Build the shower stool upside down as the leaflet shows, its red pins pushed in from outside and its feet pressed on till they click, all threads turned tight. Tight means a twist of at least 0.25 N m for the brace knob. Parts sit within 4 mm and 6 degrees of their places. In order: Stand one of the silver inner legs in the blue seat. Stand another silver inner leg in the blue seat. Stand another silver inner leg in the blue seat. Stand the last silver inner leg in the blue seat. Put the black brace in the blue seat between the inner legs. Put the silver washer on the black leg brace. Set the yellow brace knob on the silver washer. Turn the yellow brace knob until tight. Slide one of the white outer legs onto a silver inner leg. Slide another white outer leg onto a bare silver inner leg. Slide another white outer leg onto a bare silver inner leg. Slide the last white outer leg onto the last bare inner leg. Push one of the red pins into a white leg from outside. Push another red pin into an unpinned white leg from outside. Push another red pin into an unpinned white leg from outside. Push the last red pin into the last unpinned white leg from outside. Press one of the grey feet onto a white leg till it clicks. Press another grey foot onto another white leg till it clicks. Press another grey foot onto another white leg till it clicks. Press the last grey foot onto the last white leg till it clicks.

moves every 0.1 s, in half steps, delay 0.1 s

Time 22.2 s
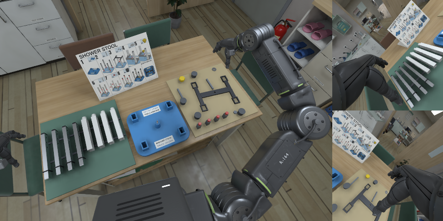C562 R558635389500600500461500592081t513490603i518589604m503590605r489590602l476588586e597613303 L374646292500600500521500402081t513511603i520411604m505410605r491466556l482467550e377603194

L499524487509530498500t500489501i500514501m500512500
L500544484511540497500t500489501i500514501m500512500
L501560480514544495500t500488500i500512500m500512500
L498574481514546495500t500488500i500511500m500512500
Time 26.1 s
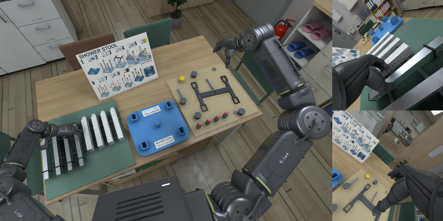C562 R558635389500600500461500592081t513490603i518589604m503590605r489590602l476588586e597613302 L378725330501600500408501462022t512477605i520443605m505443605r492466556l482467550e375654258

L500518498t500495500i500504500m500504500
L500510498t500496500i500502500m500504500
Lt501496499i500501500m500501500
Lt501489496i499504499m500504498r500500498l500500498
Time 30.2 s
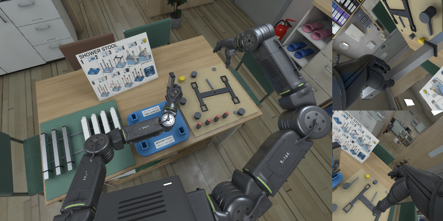C562 R558635389500600500461500592081t513490603i518589604m503590605r489590602l476588586e597613302 L506677380461500592408500461015t512473604i520446605m505446605r492466548l482465543e436662296

hold
hold
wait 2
L497498497
L495498497
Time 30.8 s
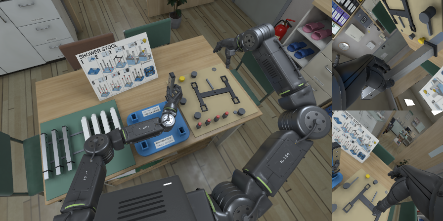C562 R558635389500600500461500592081t513490603i518589604m503590605r489590602l476588586e597613302 L506677380461500592408500461015t512473604i520446605m505446605r492466548l482465543e436662296

Lt501484495i498510497m500510496r500499499l500499499
hold
hold
hold
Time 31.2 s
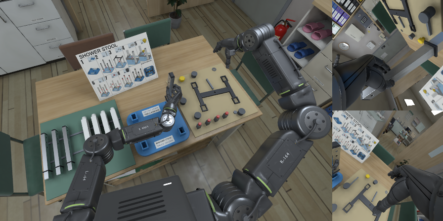C562 R558635389500600500461500592081t513490603i518589604m503590605r489590602l476588586e597613302 L505677380461500592408500461015t512474604i519447605m505447605r492465547l482465542e435662296

L499506498497498495500
L500516498494498492500
L501526496494498492500
L501532496496498493500
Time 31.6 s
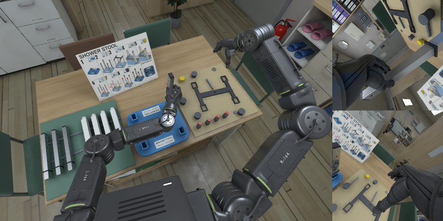C562 R558635389500600500461500592081t513490603i518589604m503590605r489590602l476588586e597613302 L505679380460504592408502460015t512474604i519447605m505447605r492465547l482465542e436664295

L499540496t501482494i499508498m500508496r499499500
L499548498
L499548498
L499542498
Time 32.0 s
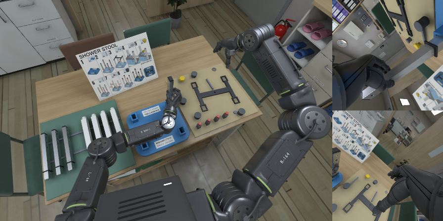C562 R558635389500600500461500592081t513490603i518589604m503590605r489590602l476588586e597613302 L505687380460505591409503460015t512474604i519446605m505446605r491464547l482465542e438668294

L499526496
L499512496
hold
hold
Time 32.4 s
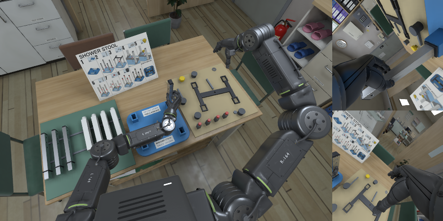C562 R558635389500600500461500592081t513490603i518589604m503590605r489590602l476588586e597613302 L506691380460505591409503460016t512474604i519446605m505446605r491464547l482465542e439670293

L499498498t501487496i499507498m500507497
L499496498t500496499i500502499m500502499
Lt500501500i500499500m500499500
Lt500501500i500499500m500499500
Lt500502500i500498500m500498500
L499494496t500502500i500498500m500498500
L505486479t500507500i500494500m500494500r500501501l500501501
L511478462498500500500t500508500i500494500m500494500r500500503l501502502
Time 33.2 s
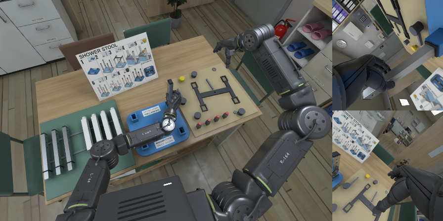C562 R558635389500600500461500592081t513490603i518589604m503590605r489590602l476588586e597613302 L506690379460505591409503460024t512478604i520442605m505442605r491464547l481465543e439670293

L504468439494500499500t501506500i500495500m500495500r500501503l500501503
L482466428489500495500t501501500i500499500m500499500r501502504l501502504
L441472428479498493500i500501500m500501500r500501505l500501504
L402484437470498489500r500501504
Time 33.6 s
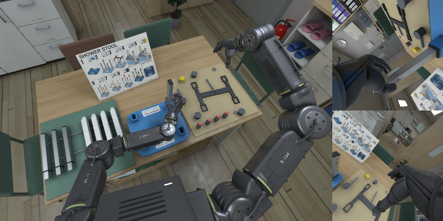C562 R558635389500600500461500592081t513490603i518589604m503590605r489590602l476588586e597613302 L505686370460510591408503460033t512483604i520438605m505438605r492466551l482467546e434670292

L374494449464496489500r500500503l500500502e374482476
L365500455462498489500e370470469
L362504458460496488500r500500501l501500501
L362508458458496488500l501500501
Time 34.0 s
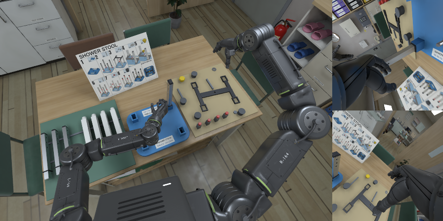C562 R558635389500600500461500592081t513490603i518589604m503590605r489590602l476588586e597613302 L482686360461534585409499459031t513482604i520439605m505439605r492466555l482467549e408666286

L361510460455496489500
L361512460455498489500l500500501
L361514462455498489500e397436434
L363518463453498489500e405430432
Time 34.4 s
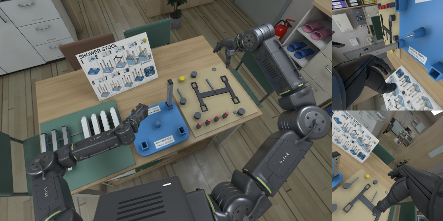C562 R558635389500600500461500592081t513490603i518589604m503590605r489590602l476588586e597613302 L459689353463557573409494458031t513482604i520439605m505439605r492466555l482467550e389658276

L363520461453498489500
L363522461453498489500
L364522459454498487500
L364524457454498487500
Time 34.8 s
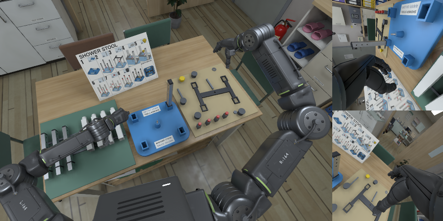C562 R558635389500600500461500592081t513490603i518589604m503590605r489590602l476588586e597613302 L436694346467577555409489460031t513482604i520439605m505439605r492466555l482467550e376647263

L365526455456498485500
L365528453457498483500
L368530452459498482500
L371530448461498482500
